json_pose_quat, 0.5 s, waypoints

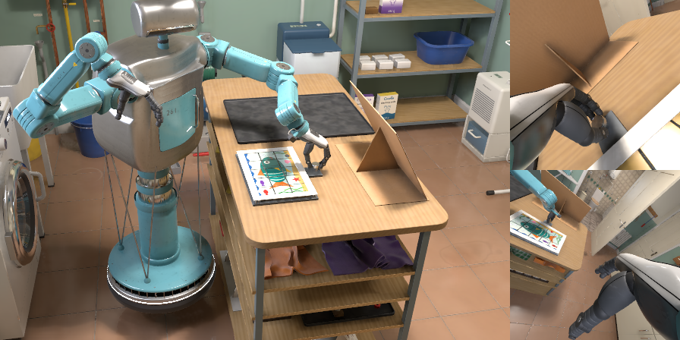R 360 -400 363, 0 0 -100, 92 38 0, 96, tips 15 -12 123, 21 106 124, 4 106 125. L 625 166 37, 0 0 -100, -75 -66 0, 22, tips 16 -28 124, 24 -64 125, 6 -65 125. Base. Camera 1395 -1398 1050, -47 72 -52, 83 56 2
{"right": {"position": [0.360, -0.400, 0.363], "rotation": [0.000, -0.555, -0.832, 0.000], "gripper": 0.096, "thumb": [0.015, -0.012, 0.123], "index": [0.021, 0.106, 0.124], "middle": [0.004, 0.106, 0.125]}, "left": {"position": [0.625, 0.166, 0.037], "rotation": [0.001, -0.912, 0.410, -0.001], "gripper": 0.022, "thumb": [0.016, -0.028, 0.124], "index": [0.024, -0.064, 0.125], "middle": [0.006, -0.065, 0.125]}, "base": [0.000, 0.000, 0.000]}

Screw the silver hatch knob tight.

{"right": {"rotation": [0.000, -0.555, -0.832, 0.001]}, "left": {"rotation": [-0.002, -0.600, 0.800, 0.000], "gripper": 0.007, "thumb": [0.017, -0.041, 0.121], "index": [0.023, -0.059, 0.124], "middle": [0.006, -0.060, 0.123]}}
